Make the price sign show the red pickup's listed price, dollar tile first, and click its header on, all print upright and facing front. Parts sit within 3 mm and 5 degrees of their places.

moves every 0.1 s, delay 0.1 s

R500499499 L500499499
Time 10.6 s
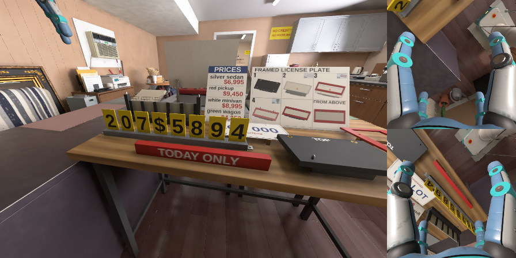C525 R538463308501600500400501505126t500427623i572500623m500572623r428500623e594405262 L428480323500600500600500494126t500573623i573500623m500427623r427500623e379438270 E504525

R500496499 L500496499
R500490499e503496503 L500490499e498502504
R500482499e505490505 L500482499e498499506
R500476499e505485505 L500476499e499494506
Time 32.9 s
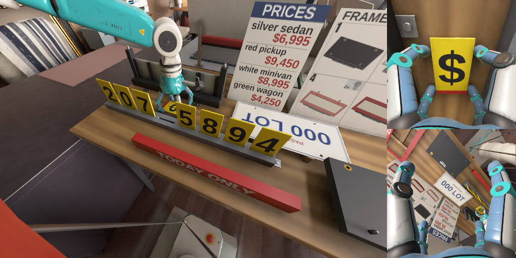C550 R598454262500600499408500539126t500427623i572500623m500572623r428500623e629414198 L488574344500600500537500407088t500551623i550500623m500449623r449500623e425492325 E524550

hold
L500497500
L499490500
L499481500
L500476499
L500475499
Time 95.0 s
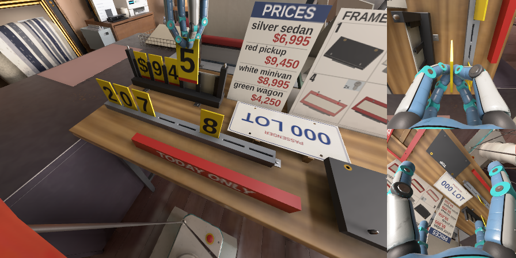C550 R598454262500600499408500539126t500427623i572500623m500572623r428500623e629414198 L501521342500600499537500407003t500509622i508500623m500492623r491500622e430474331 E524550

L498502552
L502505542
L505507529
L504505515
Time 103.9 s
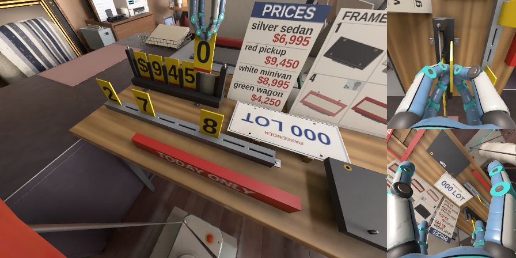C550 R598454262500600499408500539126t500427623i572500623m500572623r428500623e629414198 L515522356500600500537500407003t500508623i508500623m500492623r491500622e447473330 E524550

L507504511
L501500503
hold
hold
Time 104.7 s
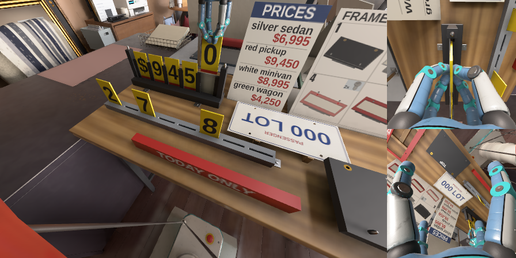C550 R598454262500600499408500539126t500427623i572500623m500572623r428500623e629414198 L518526359504600499536498407003t500508623i508500623m500492623r491500622e449474330 E524550

L499507499i480501487m501518489r516501490
L500509499i480501487m501518489r516501490
L500514499i480501487m501518489r516501490
L500519499i480501487m501519488r516501490
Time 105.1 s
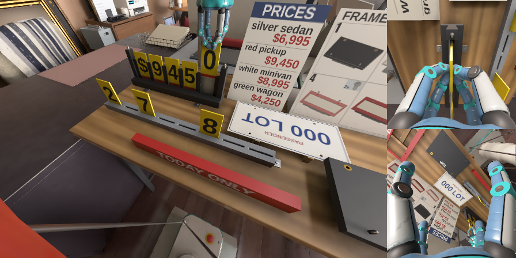C550 R598454262500600499408500539126t500427623i572500623m500572623r428500623e629414198 L518531359504600499536498407003t500508623i508500623m500492623r491500622e449477329 E524550

L499522499i480501487m501519488r516501490
L499524499i480501487m501519488r516501490
L499522499i480501487m501518488r516501490
L500518499i480501487m501518488r516501490
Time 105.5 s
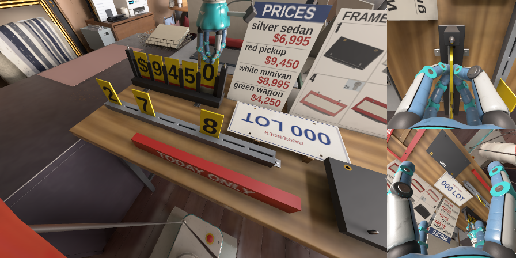C550 R598454262500600499408500539126t500427623i572500623m500572623r428500623e629414198 L517541358503600499536498407003t500508623i508500623m500492623r491500622e450482328 E524550

L500512499i480501487m501518488r516501490
L499507499i480501487m501518489r516501490
L499503500i480501487m501518489r516501490
Li480501487m501518489r516501490
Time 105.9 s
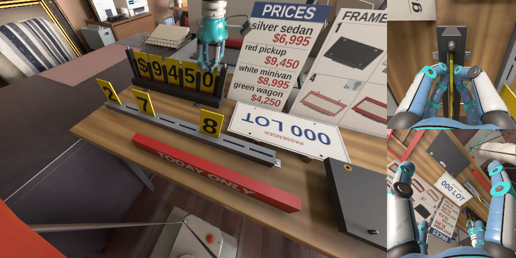C550 R598454262500600499408500539126t500427623i572500623m500572623r428500623e629414198 L518545359504600499536498407003t500508623i508500623m500492623r491500622e451484327 E524550

Li480501487m502518489r516501490
Li480501487m502518489r516501490
Lt500489494i484501491m501514492r513501493
Lt500496498i494500497m500505498r504500498
Lt500501500i501500500m500499500r499500500
Lt500502500i502500500m500498500r498500500
Lt500503500i503500500m500497500r497500500
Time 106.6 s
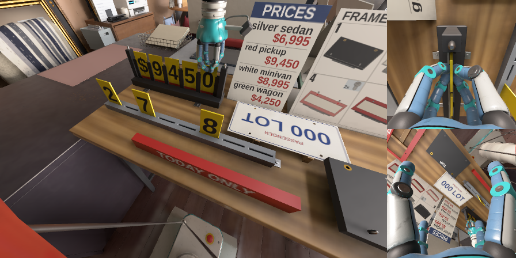C550 R598454262500600499408500539126t500427623i572500623m500572623r428500623e629414198 L518545359504600499536498407007t500510624i511500624m500489623r489500622e451483328 E524550

Lt500504500i504500500m500496500r496500500
Lt500508499i508500499m500492499r491500500
Lt500508499r491500500
Lt500505500i505500500m500495500r495500501
Lt500501500m500498501r499500501
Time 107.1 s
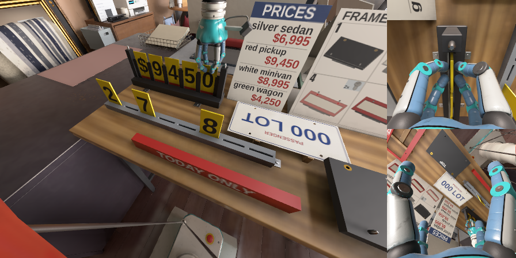C550 R598454262500600499408500539126t500427623i572500623m500572623r428500623e629414198 L517545359504600499536498407022t500518623i517500623m500483622r482500622e451484327 E524550

L500496499t500502501i503500501m500497501r498500501
L500486499t500502500i503500500r498500500
L500475497t500504500i504500500m500496500r496500500
L498472486t500511500i511500500m500488500r489500500
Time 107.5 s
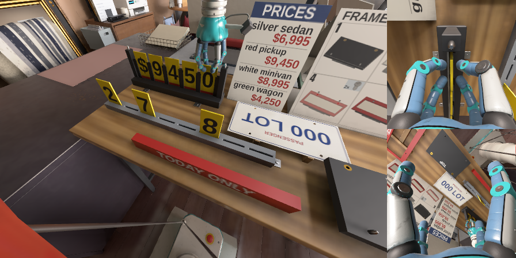C550 R598454262500600499408500539126t500427623i572500623m500572623r428500623e629414198 L518542358504600499536498407027t500520623i520500623m500480623r480500623e450481328 E524550

L497474473t500514500i514500500m500486500r486500500
L495484460500500501500
L495495451
L495501447500500501500
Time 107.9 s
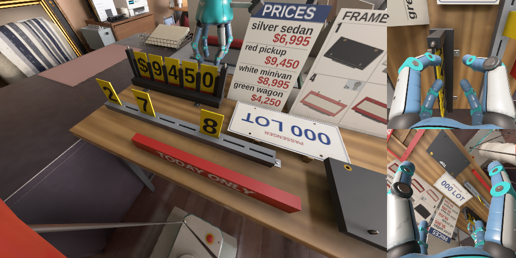C550 R598454262500600499408500539126t500427623i572500623m500572623r428500623e629414198 L516534345503600500536498407052t500533623i532500623m500468623r468500623e443480329 E524550

L494501447
L494501447e496512497
L494501447500499501500
L495501446
